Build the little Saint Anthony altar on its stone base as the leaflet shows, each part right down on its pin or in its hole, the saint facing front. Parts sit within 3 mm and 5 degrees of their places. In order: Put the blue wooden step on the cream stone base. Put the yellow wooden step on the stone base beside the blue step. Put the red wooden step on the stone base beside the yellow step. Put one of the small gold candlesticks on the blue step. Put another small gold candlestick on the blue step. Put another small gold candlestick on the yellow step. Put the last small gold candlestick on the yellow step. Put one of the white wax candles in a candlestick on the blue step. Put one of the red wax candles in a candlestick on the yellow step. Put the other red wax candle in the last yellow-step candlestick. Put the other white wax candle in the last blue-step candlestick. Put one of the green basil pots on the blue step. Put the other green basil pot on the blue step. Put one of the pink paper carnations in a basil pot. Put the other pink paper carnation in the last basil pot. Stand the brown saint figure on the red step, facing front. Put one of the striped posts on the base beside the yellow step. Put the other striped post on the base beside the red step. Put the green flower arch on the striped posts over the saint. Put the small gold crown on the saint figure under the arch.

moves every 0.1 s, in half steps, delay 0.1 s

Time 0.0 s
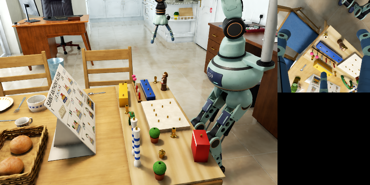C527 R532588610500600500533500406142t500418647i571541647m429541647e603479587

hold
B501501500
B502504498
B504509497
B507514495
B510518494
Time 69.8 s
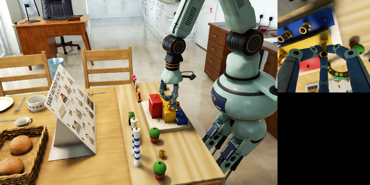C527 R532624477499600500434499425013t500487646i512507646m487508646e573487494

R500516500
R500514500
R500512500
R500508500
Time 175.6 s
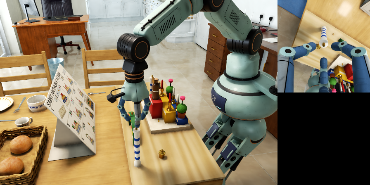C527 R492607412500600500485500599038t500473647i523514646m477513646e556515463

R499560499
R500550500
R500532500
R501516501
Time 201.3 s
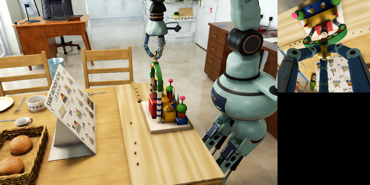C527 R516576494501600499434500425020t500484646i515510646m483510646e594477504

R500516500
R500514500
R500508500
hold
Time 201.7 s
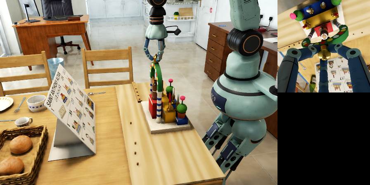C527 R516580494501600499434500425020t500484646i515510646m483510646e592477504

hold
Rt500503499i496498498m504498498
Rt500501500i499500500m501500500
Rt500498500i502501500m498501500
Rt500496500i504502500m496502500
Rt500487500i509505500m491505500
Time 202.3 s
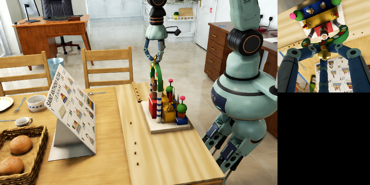C527 R516580494501600499434500425022t500483647i516510646m482510646e592477504

Rt500476500i519510500m481511500
Rt500474500i522512500m479512501
Rm486508500
Ri509505500m493504500
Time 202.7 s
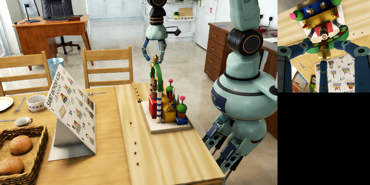C527 R516580494501600499434500425062t500460647i533519647m465520647e592477504

hold
hold
hold
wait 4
R500490500
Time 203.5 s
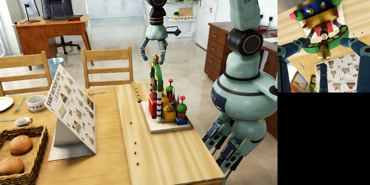C527 R516580494501600499434500425079t500452647i541524647m459524647e592477504

R500472500
R501454501
R503438500
R516436501
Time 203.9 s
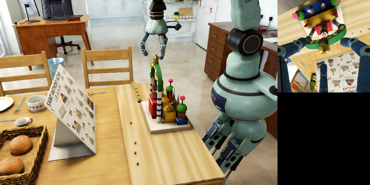C527 R516573494501600499434500425079t500452647i541524647m459524647e595476505

R534444506
R554458508
R568474508
R562490508
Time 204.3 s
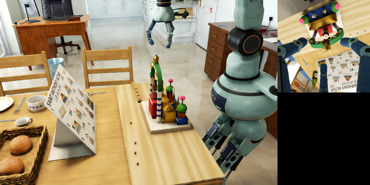C527 R525562495501600499434500425079t500452647i541524647m459524647e605474506

R542506506
R520512503500500497500
R507508501
hold
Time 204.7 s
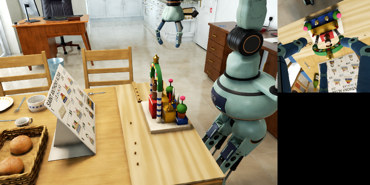C527 R533562496501600499434500425079t500452647i541524647m459524647e615473507

hold
hold
hold
hold
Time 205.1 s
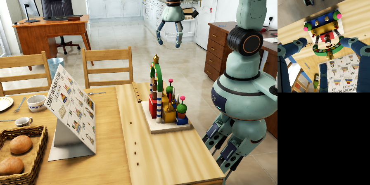C527 R534563496502600499434500425079t500452647i541524647m459524647e615473507

hold
hold
hold
hold
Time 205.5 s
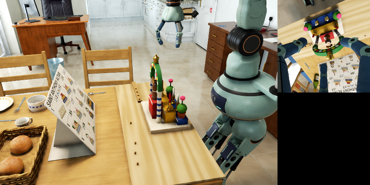C527 R533563496502600499434500425079t500452647i541524647m459524647e615473507

done
